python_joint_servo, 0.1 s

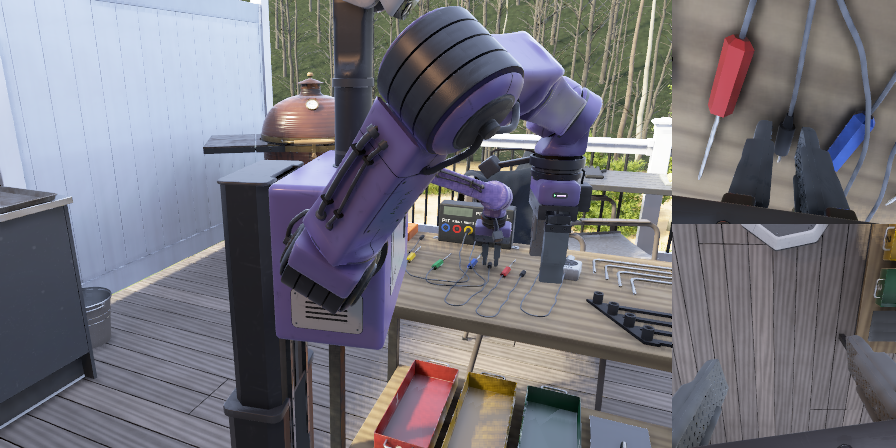R joints 151 33 61 119 -14 -94 96, 350 -79 299, 0 0 -100, 0 100 0, 94. L joints 80 107 81 101 -80 -82 106, 329 637 26, 2 21 -98, -99 10 0, 21. Torso joints 769. Base. Camera 219 -807 563, -23 93 -29, 97 24 -1
right.servo_j([2.634, 0.570, 1.073, 2.083, -0.239, -1.635, 1.680])
right.gripper.move(0.094)
left.servo_j([1.399, 1.867, 1.407, 1.763, -1.394, -1.427, 1.847])
left.gripper.move(0.021)
torso.move(0.769)
base.move(0.000, 0.000, 0.000)

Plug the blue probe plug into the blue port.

right.servo_j([2.635, 0.572, 1.072, 2.084, -0.239, -1.635, 1.680])
left.servo_j([1.394, 1.855, 1.383, 1.749, -1.414, -1.388, 1.836])
